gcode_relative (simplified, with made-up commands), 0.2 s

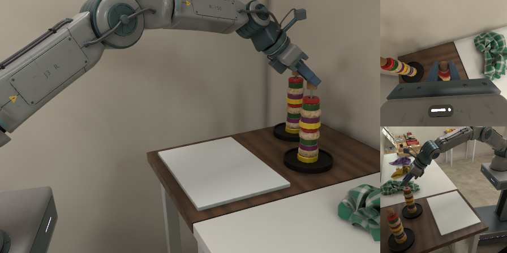R 815 338 236, 71 -1 -71, -1 -100 1, 25. Camera 395 -552 494, 11 93 -36, 99 -14 -6

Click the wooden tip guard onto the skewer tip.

G91 G1 X0.0 Y-0.8 Z-8.0 A0.0 B0.0 C0.0 S0.0
